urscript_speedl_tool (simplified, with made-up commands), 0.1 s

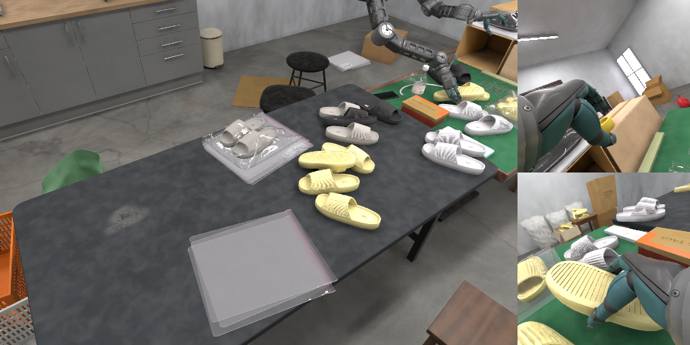R 1132 985 1740, 69 72 -13, -27 9 -96, 82, tips 15 -3 126, 21 95 127, 4 92 125, -13 90 121. L 1363 720 2005, 68 72 -14, -71 69 11, 56, tips 15 -11 125, 21 -82 125, 4 -82 125, -12 -83 122. Base. Camera 1053, 1 68 74, 100 -1 0

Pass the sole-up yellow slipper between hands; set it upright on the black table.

right: speedl(in_tool([0.157, -0.102, -0.133, 0.12, -0.17, 0.34]), a=5)
right: rq_move(79)
right: set_thumb([0.000, 0.000, 0.000])
right: set_index([0.000, 0.000, 0.000])
right: set_middle([0.000, 0.000, 0.000])
right: set_ring([0.000, 0.000, 0.000])
left: speedl(in_tool([-0.093, 0.024, -0.017, -0.28, 0.31, -0.37]), a=5)
left: rq_move(106)
left: set_thumb([0.000, 0.000, 0.000])
left: set_index([0.000, 0.000, 0.000])
left: set_middle([0.000, 0.000, 0.000])
left: set_ring([0.000, 0.000, 0.000])
set_base([0.000, 0.000, 0.00])
